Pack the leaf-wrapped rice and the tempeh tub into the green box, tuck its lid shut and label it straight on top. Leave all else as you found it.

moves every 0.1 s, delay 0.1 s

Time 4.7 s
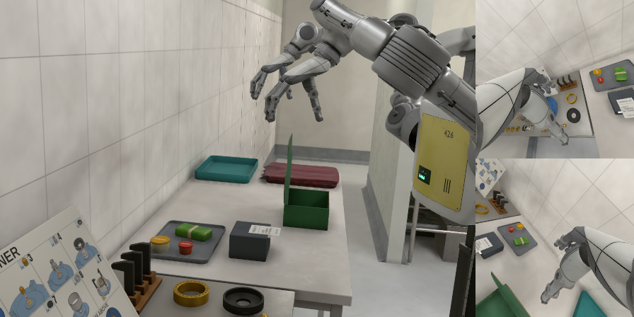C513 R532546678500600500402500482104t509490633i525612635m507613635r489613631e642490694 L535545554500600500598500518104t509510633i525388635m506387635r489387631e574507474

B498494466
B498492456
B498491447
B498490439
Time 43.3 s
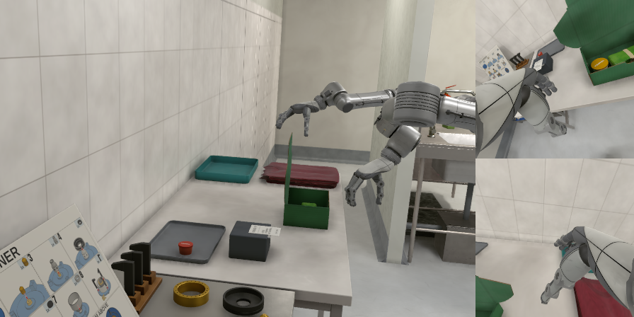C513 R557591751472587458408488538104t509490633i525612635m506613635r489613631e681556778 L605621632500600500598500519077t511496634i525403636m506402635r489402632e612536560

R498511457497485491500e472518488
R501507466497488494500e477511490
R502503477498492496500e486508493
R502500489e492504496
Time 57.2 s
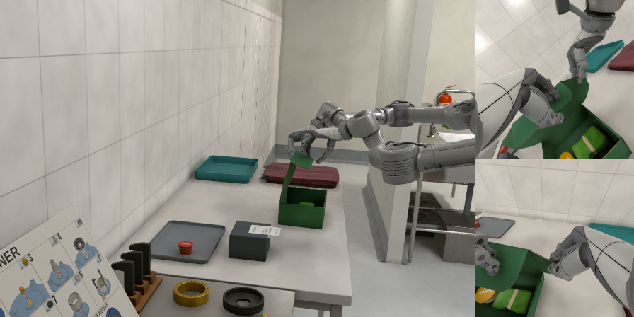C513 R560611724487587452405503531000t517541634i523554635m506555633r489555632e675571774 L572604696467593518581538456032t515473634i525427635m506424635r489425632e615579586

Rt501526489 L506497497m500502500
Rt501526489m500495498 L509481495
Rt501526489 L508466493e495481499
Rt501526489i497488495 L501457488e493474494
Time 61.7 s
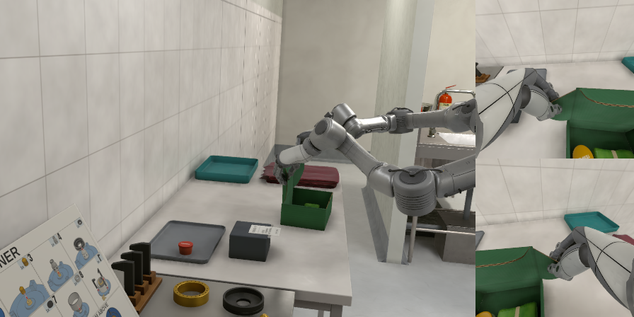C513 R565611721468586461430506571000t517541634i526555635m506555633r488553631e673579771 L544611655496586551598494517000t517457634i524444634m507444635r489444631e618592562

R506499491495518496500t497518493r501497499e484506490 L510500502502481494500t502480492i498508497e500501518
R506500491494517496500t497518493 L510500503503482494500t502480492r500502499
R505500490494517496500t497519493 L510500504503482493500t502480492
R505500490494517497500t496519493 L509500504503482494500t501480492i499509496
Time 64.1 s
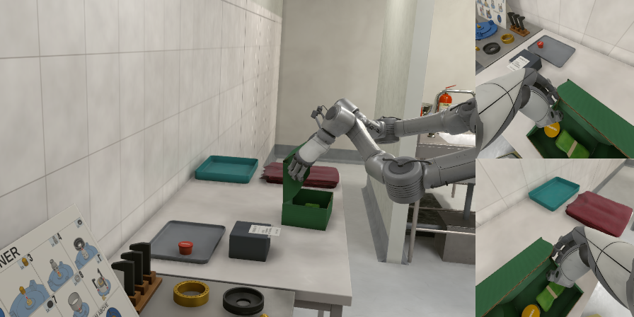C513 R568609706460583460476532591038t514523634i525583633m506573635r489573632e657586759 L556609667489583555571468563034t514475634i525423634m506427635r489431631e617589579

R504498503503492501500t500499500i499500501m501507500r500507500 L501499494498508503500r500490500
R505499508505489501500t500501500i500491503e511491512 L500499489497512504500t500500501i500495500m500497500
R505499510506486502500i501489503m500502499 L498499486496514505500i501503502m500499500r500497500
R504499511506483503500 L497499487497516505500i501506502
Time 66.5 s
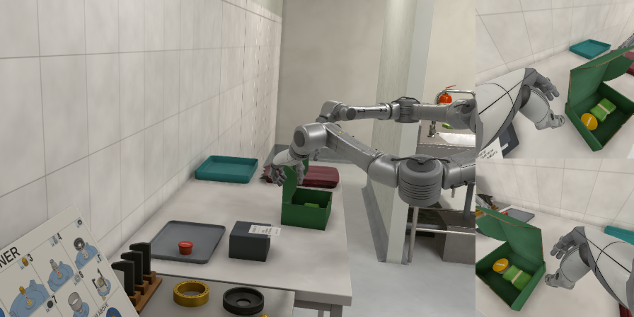C513 R572610727501586449400505505044t514520634i525580636m507581635r489581631e682567778 L547611647530586542585496448044t514479635i525419636m507419635r489419631e616581549

hold
R497499498500498500500 L499499503500502500500
R492499497500495500500 L496499508500505500500
R483500494500491501500 L491499516500508500500
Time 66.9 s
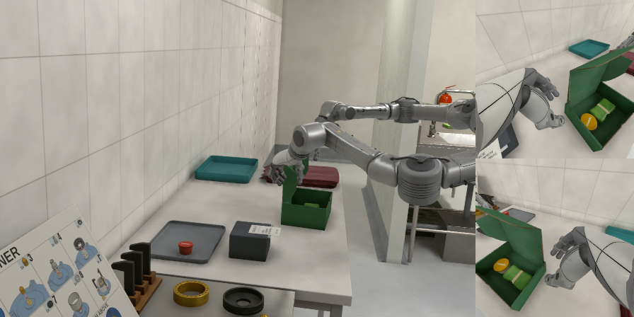C513 R570610726503586449400505502044t514520634i525580636m507581635r489581631e680568777 L547610648531586541584496445044t514479635i525419636m507419635r489419631e616580552

R476500492500487501500 L487500522500511500500
R476500489500486501500 L489500524501512501500
R480499486500487501500 L495500522501511501500
R489497482500490501500 L503498519500508501500
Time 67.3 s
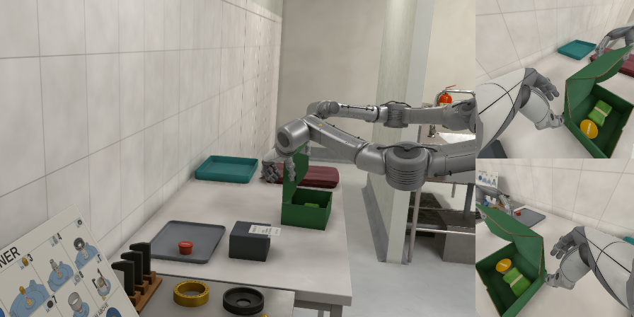C513 R560611723512585450402504482044t514520634i525580636m507581635r489581631e667572770 L542611658538585536573496432044t514479635i525419636m507419635r489419631e613575570

R496496478500493500500 L509497517500506501500
R500498478 L512497516
R500498478500499501500 L512498516500501500500
R500499481 L510499514
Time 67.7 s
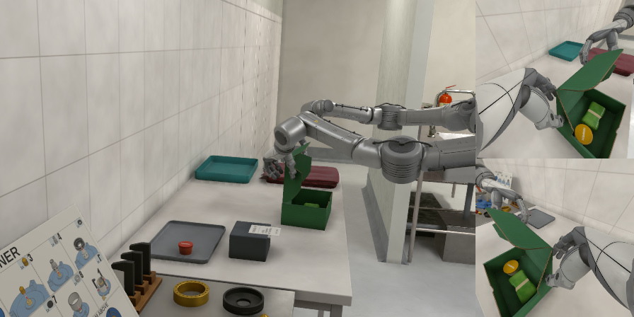C513 R559610714516586451403504476045t514520634i525580636m507581635r489581631e662574766 L546611666539586533569496428044t514479635i525419636m507419635r489419631e613574576

R501499485500500500500t500501500 L508499510t500500499
R501499492 L505499505
Rt500502500
hold
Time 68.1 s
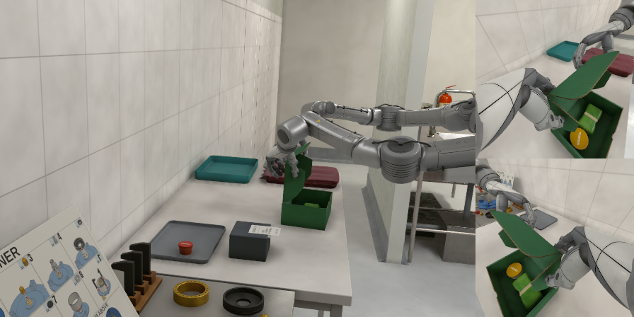C513 R559611710516585451403504475045t514520634i525580636m507581635r489581631e661574766 L547611669539586533569496428045t514480634i525419636m507419635r489419631e613574577

hold
Rt500502500 Lt500498500
R503499498500500502500 L504499498501500501500
R505500497501500504500 L506500498502500504500e500503491
R509501496503500508500 L510500496502500508500e501509481
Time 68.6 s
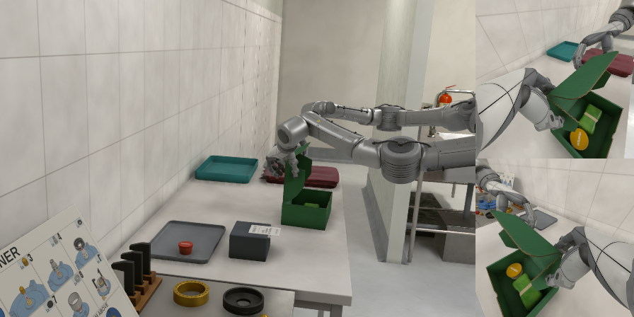C513 R559611710514586451403502475044t514521634i525580636m507581635r489581631e662575767 L548611669539586534569497428044t514480634i525419636m507419635r489419631e613575574

R514501495504500512500t500502500 L514501494503500513500e505518470
R518503494504500516500 L519504494505499516500
R520504494505500518500 L521505494506500517500
R520506494505500518500 L521506494506500517500
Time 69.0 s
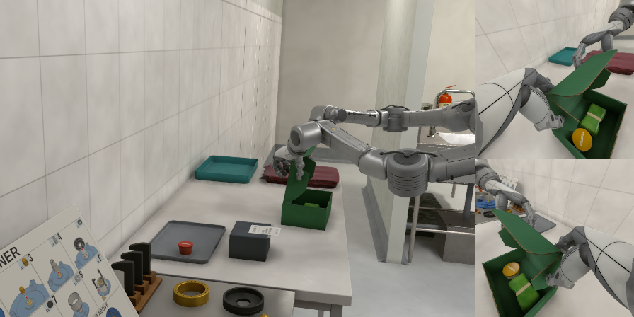C513 R564612709497590456404485475043t514522634i525580636m507581635r489581631e674577772 L553612667520590539569515429044t514479634i525419636m507419635r489419631e616584559

R519507493505500518500 L520508494506500518500
R518509493505499519500 L519510495506500518500
R518511493504499519500t500499500 L518511495506500518500
R518512493504500518500 L517512495506500518500
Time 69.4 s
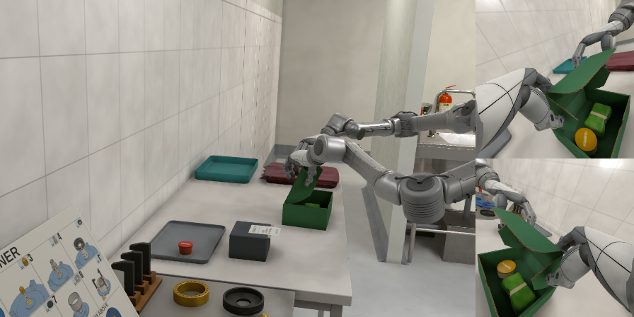C513 R571615707473589463412462472043t514522634i525580636m507581635r489581631e686587774 L560615665496589546561538431044t514479634i525419636m507419635r489419631e624599550

R517513494505500518500 L517513495505501518500t500499501
R515514495505500518500 L516513495505500518500
R514514496505500518500 L513514495505500517500
R512512498504500515500 L510513494505500514500t500499500i500501499
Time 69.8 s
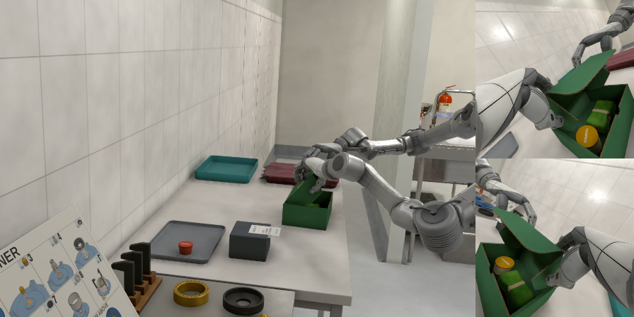C513 R577620705451581469425442469044t514521634i525580636m507581635r489581631e699607769 L565620664474581552548558434044t514479635i525419636m507419635r489419631e636616547

R509509500503500510500 L507510494503500510500
R505506501501500506500 L504506495502500506500
L501502497501500503500t500500499
hold
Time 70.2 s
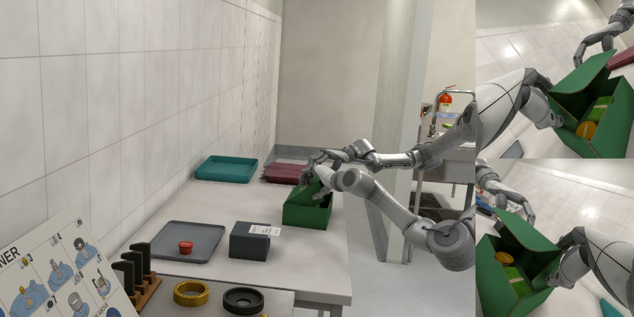C513 R579623706440575471433434467044t514521634i525580636m507581635r489581631e705614765 L567623662464575555540566437044t514478635i525419635m507419635r489419631e641622547

L500500499
hold
Rt500501500 Li499501501
hold
R500500498
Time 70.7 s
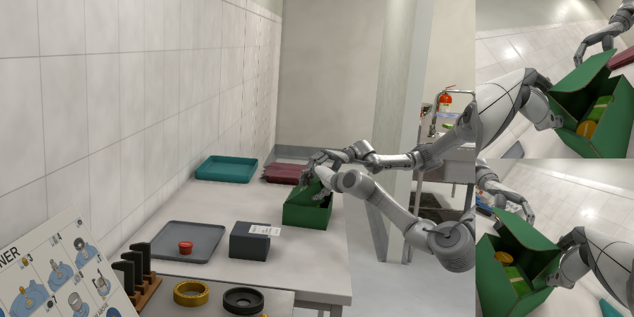C513 R579623706440575471433433467044t514521634i525580636m507581635r489581631e705614765 L567624662463575555540566437044t514479634i524419636m507419635r489419631e642623547

hold
hold
hold
Rt497483500
Rt497482499m500499500 Lt500500501i501501500
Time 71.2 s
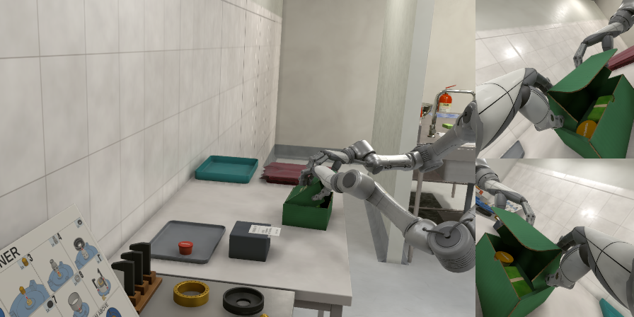C513 R579624706440575471433434467044t514521634i525580636m507581635r489581631e705614765 L567624662463575555540566437044t514479634i524419636m507419635r489419631e642623547

Rt497484499 Li501501499
Rt499491499
Rt500498500
Rt500502500
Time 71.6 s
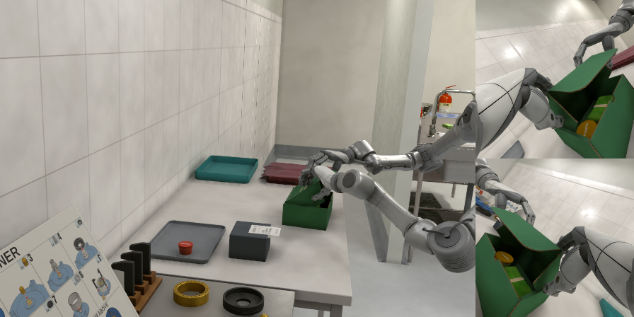C513 R579624706440575471433433467061t511503634i525580636m507580635r489581631e705615765 L567624662463575555540566437044t514480635i525419635m507419635r489419631e642623547

hold
Rt500503500 Lt500499499
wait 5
R501499499499501501500 Lt499503500i499497500m500496500r500496500
R502500498497502503500 Lt499504500i499496500
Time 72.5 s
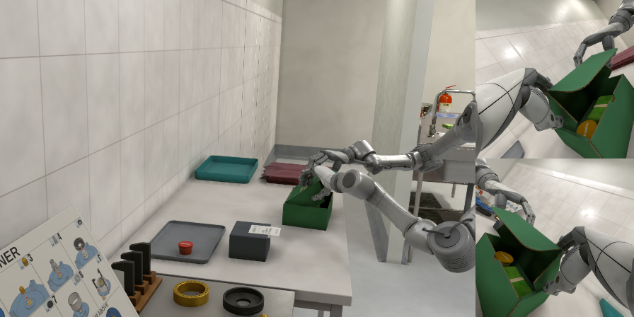C513 R579624706440575471433433467059t511505634i525580636m507580635r489581631e705615765 L567624662463575555540566437044t514480634i525419635m507419635r489419631e642623547

R502502498494502505500 Lt499504500i500496500
R502502498493503506500 L501499498t499503500
R502504498494503505500 L498498494
R502505498496502504500i501499499 L495496487
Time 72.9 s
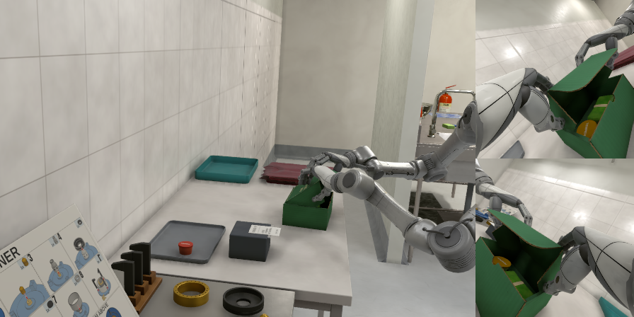C513 R579625705433567467437426476059t511505634i524581636m507580635r489581631e709625757 L567624661463575555540566437053t513484634i525415635m507415636r489415631e642622546

R501506498 L490493475t500499500
R501505498 L488487469500499500500
Rt500499501i500498500 L499473477500496499500
R500503499t500499501i500497501 L515461491499493499500
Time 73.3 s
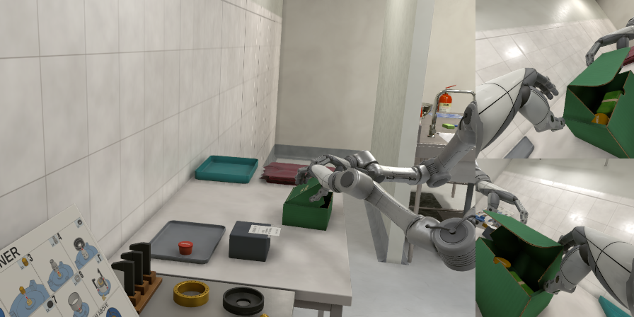C513 R579626705432565467438424478056t512509634i525581635m507580635r489581631e711627755 L563617651462575555542566438052t513483634i525415635m507415636r489415631e640617537

Ri499495501 L528458506499492499500
Rt499495500i499494501 L534462517499491499500
L536471527499491499500
L536480534500491499500
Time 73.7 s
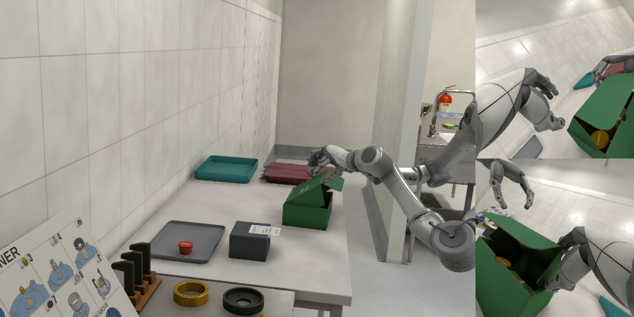C513 R580626705432565467438424478054t512510635i525579637m507580635r489581631e710627755 L576602657457576548550565443052t513483634i525415635m507415636r489415631e641623548

L534491540500491499500e504516554
L532501543499492499500e502509549
L526509541499493500500e498500538
L520514535499493500500e495495527
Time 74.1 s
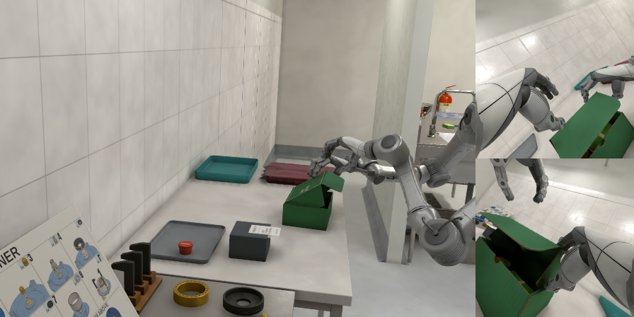C513 R580626705432565467438424478053t512510635i525578637m507580635r489581631e710627754 L589602674452577542558563449052t513483634i525415635m507415636r489415631e642627568

L511515523500495500500e494495515
L504512512500498499500e496497506
Rt499493498i500505499 L500507503e498498501
L500502500500500500500e499498500
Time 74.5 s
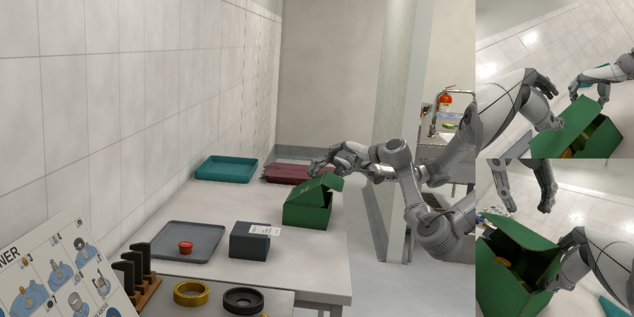C513 R580626705432565467438424478054t512509634i525579636m507580635r489581631e710627755 L591607681451578539561563451052t513483634i525415635m507415636r489415631e641626572

Rt499493498i500505499
Rt499492500i500501499
Ri500498499
Rt499493500i500497500
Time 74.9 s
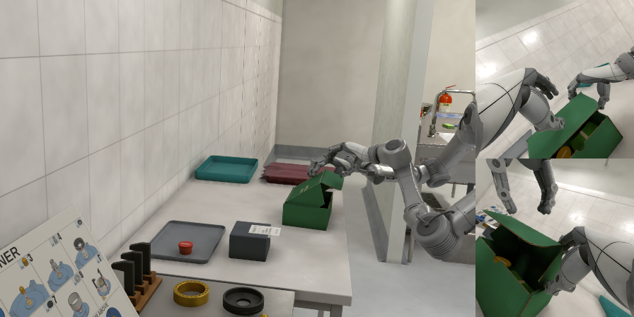C513 R579626705432565467438424478057t512509633i525583635m507580635r489581631e710627754 L591607681451578539561563451052t513483634i525415635m507415636r489415631e641626572

Rt499492500 L499504499
Rt498490500i500496501 L497511499
Ri500494500 L493521500500499500500
Rt498488499i500493500 L489527501
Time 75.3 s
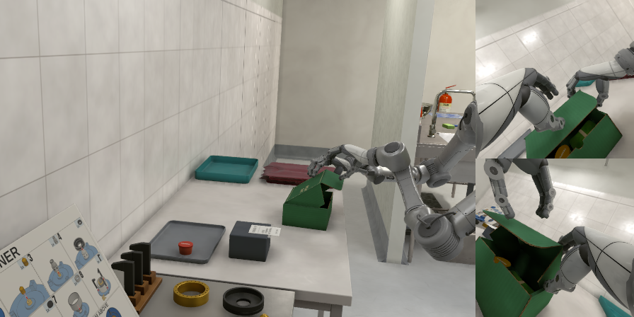C513 R579626705432565467438424478055t512509634i525580636m507580635r489581631e710627755 L590612681451578539561563452052t513483634i525415635m507415636r489415631e643628571

Rt498487499i500494499 L485526503
Ri499496499 L482521504
Ri499501499 L483514503e498498501
L487508502e496497501
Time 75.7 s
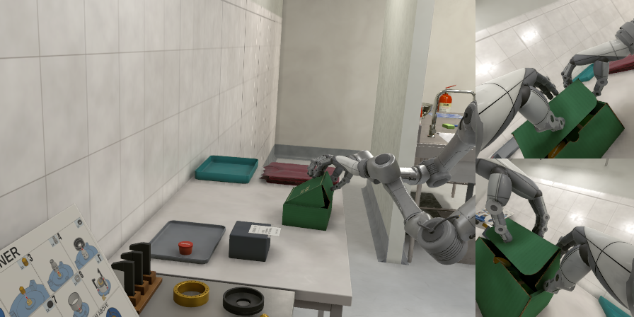C513 R579626705432565467438424478054t512508635i524576635m507580635r489581631e710627755 L583622683451578539561563452052t513483634i525415635m507415636r489415631e644629571

Rt499496498i501506500 L493503501
Rt500497498i501503500
Rt500498498
Rt499496500
